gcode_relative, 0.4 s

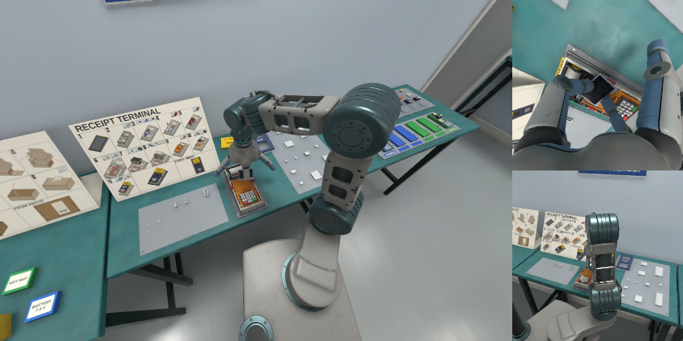R 421 173 77, 1 0 -100, -100 -8 -1, 28, tips 0 -23 158, 107 0 151, 0 24 158, -114 0 147. Base. Camera 13 158 636, 59 -4 -81, -6 -100 0

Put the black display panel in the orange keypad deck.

G91 G1 X-21.7 Y13.2 Z-7.9 A-0.1 B0.1 C12.1 S12.4
